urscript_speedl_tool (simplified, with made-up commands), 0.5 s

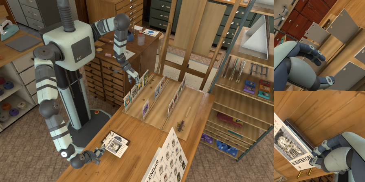R -156 979 501, 52 10 85, -6 99 -8, 0, tips 13 36 104, 20 46 105, 5 45 105, -8 28 54. L 14 869 956, 10 99 -6, -87 11 48, 33, tips 13 -16 104, 20 -62 105, 5 -62 105, -9 -34 55. Base. Camera 1048, 3 71 71, 100 -4 0

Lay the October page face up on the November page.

right: speedl(in_tool([0.000, 0.000, 0.000, 0.00, 0.00, 0.00]), a=5)
right: rq_move(255)
right: set_thumb([0.000, 0.000, 0.000])
right: set_index([0.000, 0.000, 0.000])
right: set_middle([0.000, 0.000, 0.000])
right: set_ring([0.000, 0.000, 0.000])
left: speedl(in_tool([-0.001, 0.004, 0.022, -0.01, 0.00, 0.00]), a=5)
left: rq_move(150)
left: set_thumb([0.000, 0.000, 0.000])
left: set_index([0.000, 0.000, 0.000])
left: set_middle([0.000, 0.000, 0.000])
left: set_ring([0.000, 0.000, 0.000])
set_base([0.000, 0.000, 0.000])
